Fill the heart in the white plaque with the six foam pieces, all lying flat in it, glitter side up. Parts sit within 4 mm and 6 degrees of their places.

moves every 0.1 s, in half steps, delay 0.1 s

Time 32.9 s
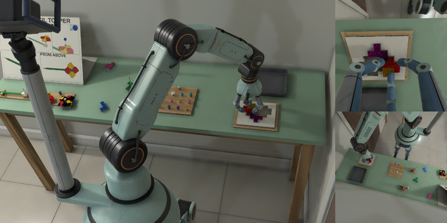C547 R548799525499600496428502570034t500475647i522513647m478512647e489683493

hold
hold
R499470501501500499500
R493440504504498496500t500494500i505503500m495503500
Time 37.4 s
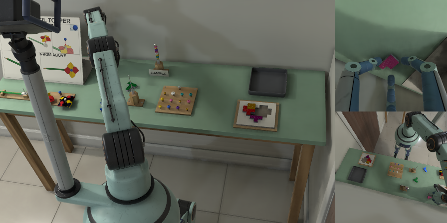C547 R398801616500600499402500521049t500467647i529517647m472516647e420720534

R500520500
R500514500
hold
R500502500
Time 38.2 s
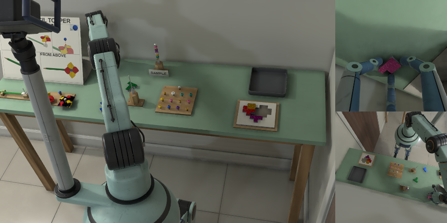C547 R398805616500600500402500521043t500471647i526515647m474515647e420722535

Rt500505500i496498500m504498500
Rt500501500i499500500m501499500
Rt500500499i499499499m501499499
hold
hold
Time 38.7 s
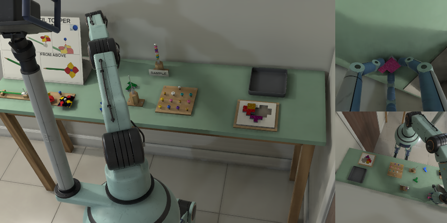C547 R398805616500600500402500521036t500474646i523513646m478513647e420722535

R500494500t500501500i499500500
R500488500m501500500
R500478500
R500472500
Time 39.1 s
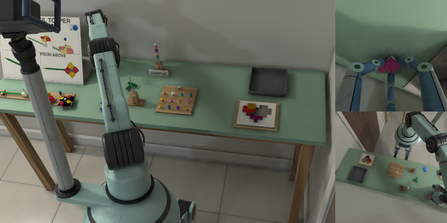C547 R398803616500600500402500521035t500475646i524513646m478513646e420722535

R500474500
R500482500
hold
R500498500
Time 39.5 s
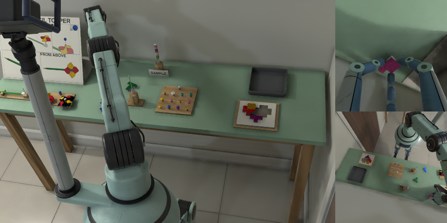C547 R398798617500600500402500521036t500475646i523513646m478513647e420720534

hold
hold
R503466497503502500500
R507432493508508503500
R522424482518520507500
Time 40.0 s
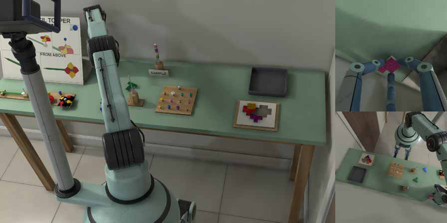C547 R398796616500600500402500522036t500475646i523513646m478513647e420717533

R537440472525532512500
R547444463529540516500
R566448448534552520500
R585454435536564526500
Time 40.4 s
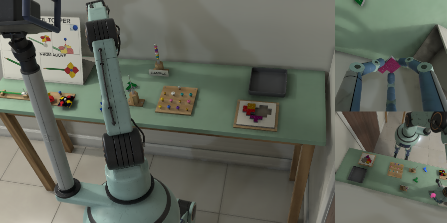C547 R405782612494598519410486541035t500475646i523513646m478513647e429690520

R598466425528570529500
R603480423515572527500
R605494427505572526500
R605500430498572524500
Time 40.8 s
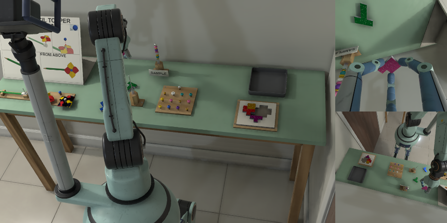C547 R425773597492590544446459574035t500475646i523513646m478513647e440669497

R607502430495572524500
R607502430495570521500
R607502433497568520500
R607502436498568518500
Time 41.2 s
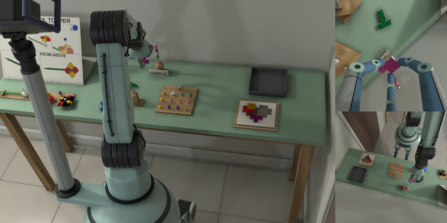C547 R448773581500589546500454589035t500475646i523513646m478513647e445662485

R609502437501568516500
R610502438500566514500
R613502439501564513500
R616502439503564511500
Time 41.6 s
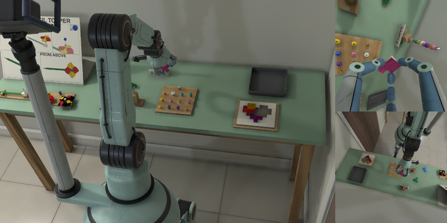C547 R471773567511589544549457576035t500475646i523513646m478513647e447659476

R614502440504562510500
R616502441503560509500
R620502443503560509500
R617502446504558507500
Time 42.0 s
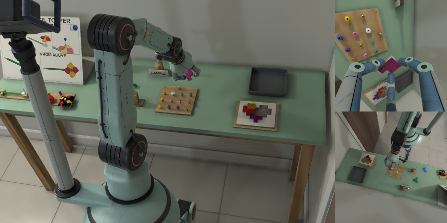C547 R496773553523589539581460543035t500475646i523513646m478513647e449658473

R620502446506558506500
R618502447506554506500
R623502449503544503500
R623506451497532500500
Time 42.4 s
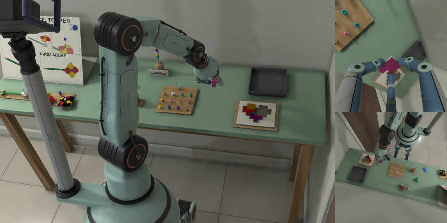C547 R521773541533589532594465503035t500475646i523513646m478513647e454660475

R623518454484516504500
R624532456473502512500
R622552460467494526500
R617568465467492538500
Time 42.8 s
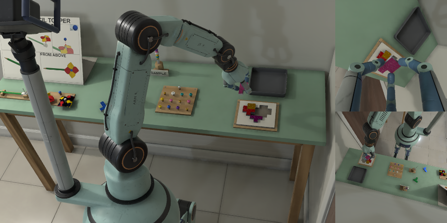C547 R547777530531593518595469493035t500475646i523513646m478513647e468666482

R588574473474492539500
R560574481482494534500
R530562491491496520500
R510548499496498507500
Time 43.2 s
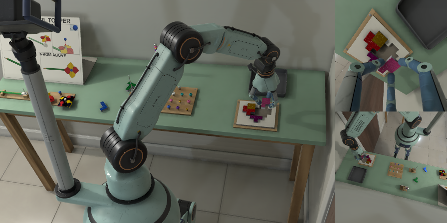C547 R566792523503600501600497501035t500475646i523513646m478513647e495686490

R500528500
R500514500
R500504500
hold
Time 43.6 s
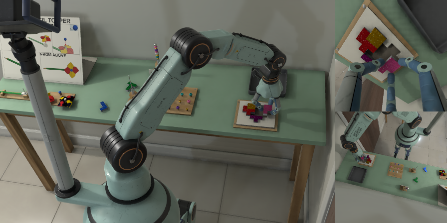C547 R567799523500600499600500502035t500475646i523513646m478513647e499691492

hold
R499504501501502499500
R499508504
R497510503500502497500
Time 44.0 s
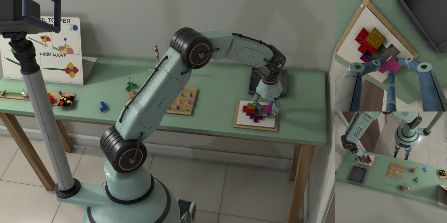C547 R567800523500600499600500501035t500475646i523513646m478513647e499691492

R500512500
R500510500
R500508500
hold
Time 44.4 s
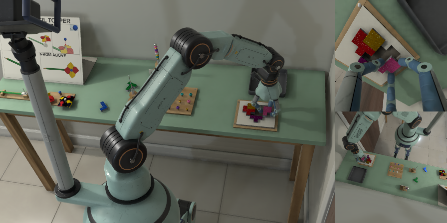C547 R566802523502600499600498501035t500475646i523513646m478513647e499691492

R500504500
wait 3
R501502499
hold
R501502499t500499500i500501500m500501500
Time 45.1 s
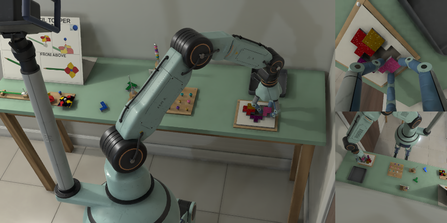C547 R567803523502600499600498501035t500475646i524513646m478512646e500692492

R501502499t500496500i502502500m497502500
Rt500495500i503502500m496503500
Ri503503500m495503500
hold
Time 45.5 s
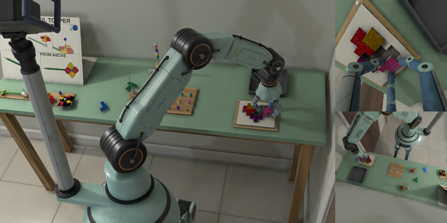C547 R567803523502600499600498501040t500471646i525514646m476514646e500692492

R500500500t500499500i502502501m496502501
R500496500i502502501
R500484500
R500450500m501500500
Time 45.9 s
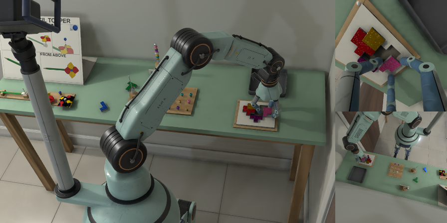C547 R567802523502600499600498501046t500470646i527516647m472516647e500692492

R499414499t500505500i495497500m505497500
R493400498503502494500i495497500
R480404500507504485500i495497500m505497500
R452410499516508471500t500501500i498498499m502499499
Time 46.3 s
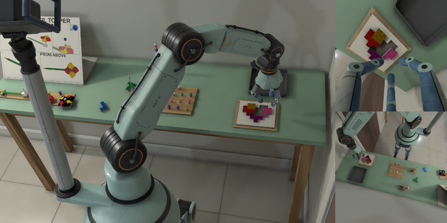C547 R566784523505600501600495500038t500474646i524514647m476514647e494684489

R421418496525512457500t500501500i498499499m502499499
R397434494532516455500i498499499m502499499
R381450492535518461500
R379474492530518479500i499499500
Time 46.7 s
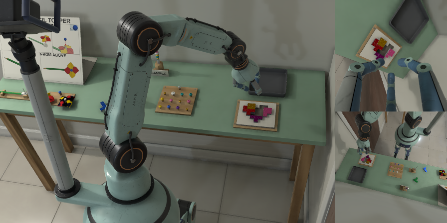C547 R548768523536591518593466486034t500475646i521513646m478513646e466664478

R380490496526516498500
R381498498521516507500
R381502498518514513500
R381502498517512517500i501500500m500500501
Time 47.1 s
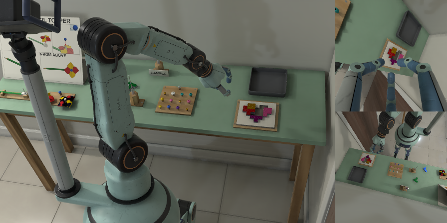C547 R522765522543585530588467467032t500475646i521512646m479512646e444656464

R383502499514510520500
R381504503508508526500
R378506506502508531500
R378506509497506534500
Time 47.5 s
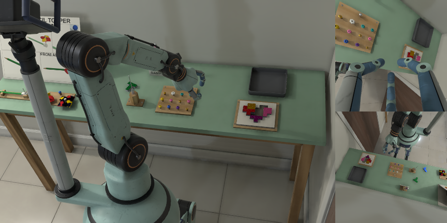C547 R496765522533588535589483458033t500475646i521512646m479512647e433655451

R382504510494504534500
R381504515495502530500
R381502518497500525500
R379502519497496523500
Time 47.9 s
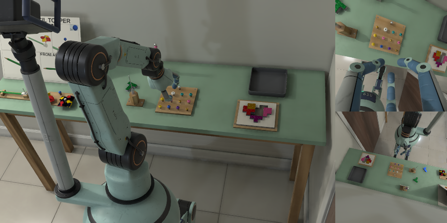C547 R470766525515594532589501455033t500475646i522512646m479512647e434655441

R382502522498494521500
R384500526502492520500
R385500530510490519500
R383508535511488517500
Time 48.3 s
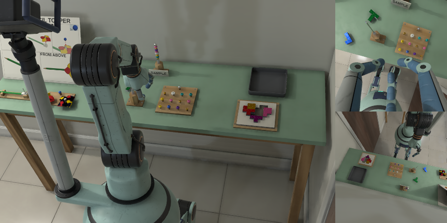C547 R445766530502594534590513458033t500475646i522512646m479512647e442655439

R383524537508488517500
R382550544501486516500
R384574550490484510500
R387594556470482498500
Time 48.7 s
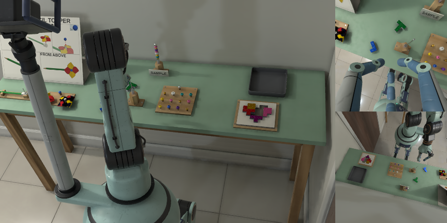C547 R420774538489593536591524467033t500475646i522512646m479512647e447655452

R397602557454482486500
R421598545454484481500
R448582530464488482500
R476550515480494488500
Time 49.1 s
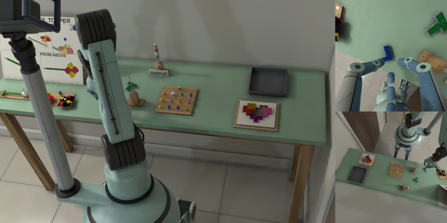C547 R402794548497600506596504473033t500475646i522512646m479512647e433665490

R491526505493498496500
hold
hold
hold
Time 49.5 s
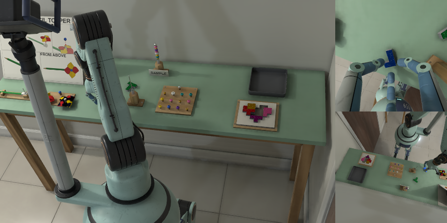C547 R400799549500600500597500475033t500475646i522512646m479512647e428671499

R503510497
R504520496
R503522497
R501520499
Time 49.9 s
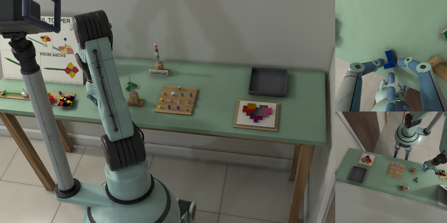C547 R400802549500600500597500475033t500475646i522512646m479512647e428672500

R500516500
R500510500
hold
hold
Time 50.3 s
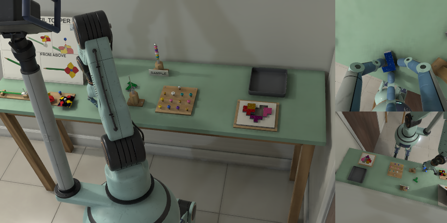C547 R400805549500600500597500475033t500475646i522512646m479512647e427673502

Rt500505500i496498500m505497499
Rt500510500i492496500
Rt500505500m505497500
Rt500505500i496498500m504498500
Rt500503500i497498500m504498500
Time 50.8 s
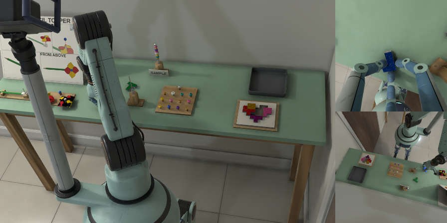C547 R400805549500600500597500475021t500482647i516509646m483510646e427673502

Rt500501500i499500500m500500499
hold
R500496500
R500488500
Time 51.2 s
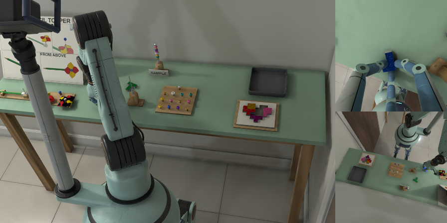C547 R400805549500600500597500475019t500483647i515509647m484510646e427673502

R500480500i500499499
R500474500
R500476500
R500480500
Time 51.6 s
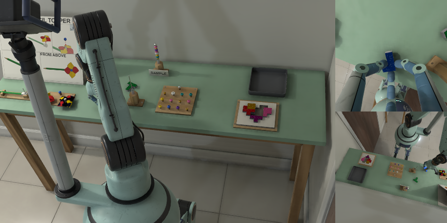C547 R400801549500600500597500475020t500482647i515509646m484510646e428671500

R500488500
R500496500499500501500
hold
Rt500501499
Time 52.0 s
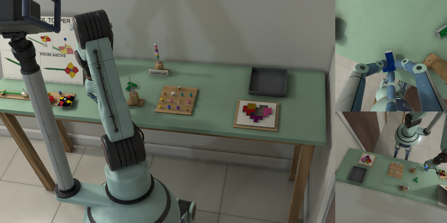C547 R400798549500600500597500475020t500482647i515509646m484510646e429670498

R501496499
R503466497504498501500
R511432495510494504500
R534416481527482510500
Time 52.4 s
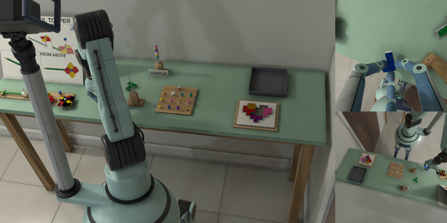C547 R400795549499600501597501475020t500483646i515509646m484510646e430669496

R560418470542468515500i499500500
R577434462548460507500
R581452463547458494500
R584462466540454487500
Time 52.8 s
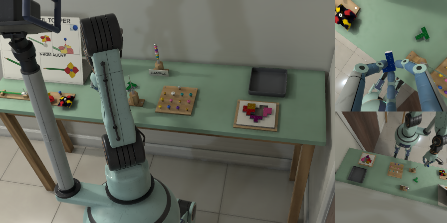C547 R412778544489596526599512498020t500483646i515509646m484510646e442657470

R600474468519446471500
R618486470501440455500
R624496473491436450500
R625502477488436450500
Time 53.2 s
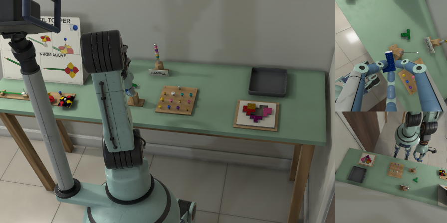C547 R433772536493592539592491538020t500483646i515509646m483510646e446654450

R626502481491440453500
R629500484495440455500
R626498487497442453500
R627498491497446453500
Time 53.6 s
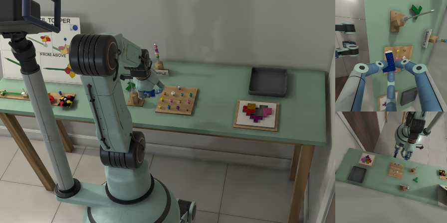C547 R460772531507594534558469575020t500483646i515509646m483510646e440654448

R627498494495450452500
R629498495492452452500
R630498497485454456500
R630500500477458461500i499499499
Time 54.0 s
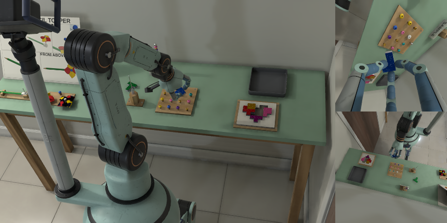C547 R487772530524590537512459591020t500483646i515509646m483510646e438654454

R634500501475460463500
R634502501475460466500
R630504503475464471500i500499500
R631508504471466478500
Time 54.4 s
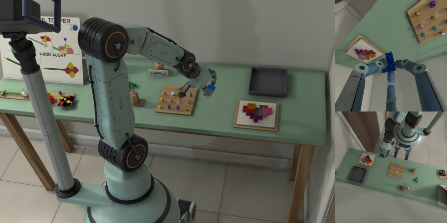C547 R515771530536588532473477593019t500483646i515509646m483510646e446656466

R631524504465468492500
R631542507460470508500
R630562508457476527500
R617576506458484540500
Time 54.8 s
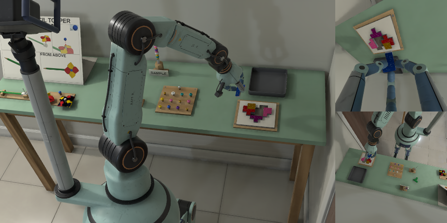C547 R543776530533592519449500586020t500483646i515509646m483510646e465664480

R585580504470494540500
R554576501480500531500
R525562500488502517500
R507544502
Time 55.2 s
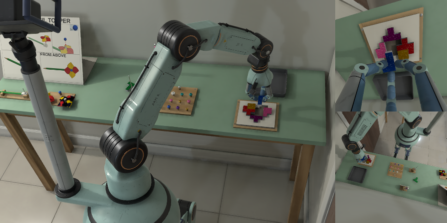C547 R561793530504600497443505582020t500483646i515509646m483510646e493687494

R499526501
R500512500
R500504500
hold
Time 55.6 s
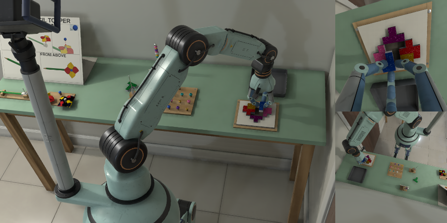C547 R562799530502600496443505582020t500483646i515509646m483510646e496691495

Ri499500499
hold
R500500500501500501500
R501500501503500506500i499499500
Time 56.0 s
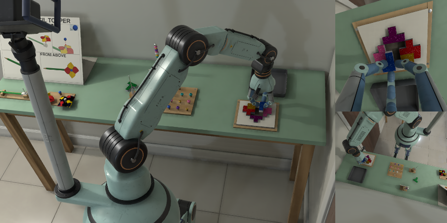C547 R562799530502600496443505582020t500483646i515509646m483510646e496691495

R501502501505500509500
R501506501m501500500
R501508499
R500508500
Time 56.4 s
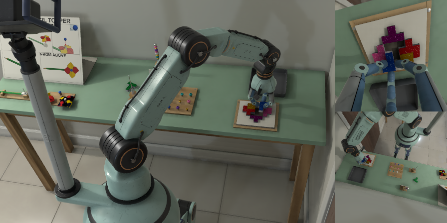C547 R562800530498600498443500582020t500483646i515509646m483510646e498692495

R500506500
hold
hold
hold
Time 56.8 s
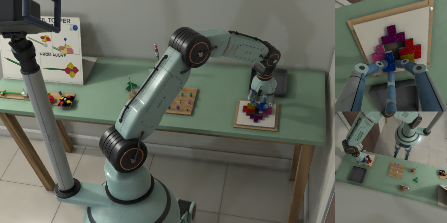C547 R562801530498600499443500582019t500483646i515509646m484510646e498693495

hold
Ri499500500
Rt500499500i501501500m499501500
Rt500496500i503502500m497502500
hold
Rm499500500
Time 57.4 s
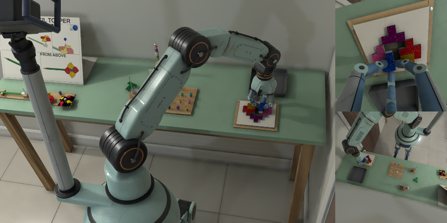C547 R562801530498600499443500582021t500482646i516510646m483510646e498693495

hold
R500496500
R500490500
R500486500t500499500i501500500
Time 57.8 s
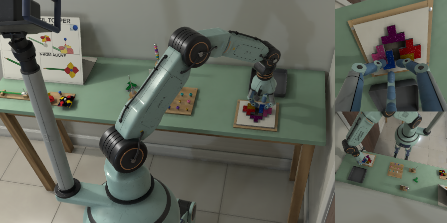C547 R562801530498600499443500582026t500479646i518511646m482511646e498693495

R500486500m499500500
R500492500
Ri501500500
R500500500
